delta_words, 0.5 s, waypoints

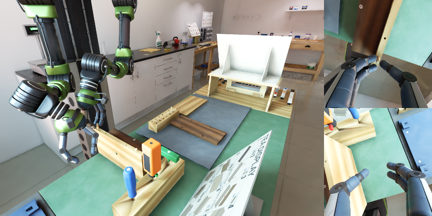R -261 390 427, 31 90 -32, -78 5 -62, 39, tips 0 -29 145, 12 28 146, -12 28 146. L -273 371 585, 4 100 3, -42 4 -91, 5, tips 0 12 145, 12 -11 147, -12 -9 145. Base. Camera 534, -1 46 89, 100 1 0

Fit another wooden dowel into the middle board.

R right 0 open 1t500500500i500500500m500500500 L right 1 up 9 away 2 tipnear 2 tipleft 1 open 6t500503500i500498500m500495501 B500500500
